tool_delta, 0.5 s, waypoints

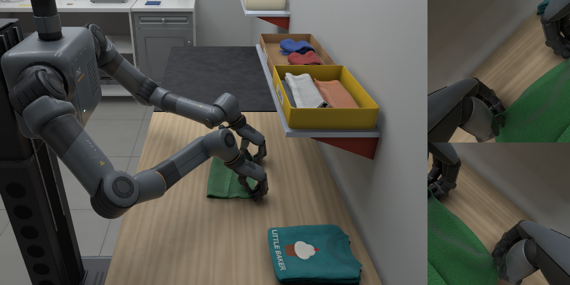R 121 767 977, -3 100 0, 100 3 4, 0, tips 18 46 118, 25 59 123, 6 60 123, -14 59 121. L 138 767 1164, -3 100 1, -98 -3 17, 0, tips 18 -44 119, 25 -60 123, 6 -60 123, -14 -59 121. Base. Camera 782, 0 51 86, 100 0 0

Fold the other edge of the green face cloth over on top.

R500496505500500500500t503522489i498480493m500489496r500496500 L500504505500501501500t503477488i498520493m500510497r500503500 B500500500
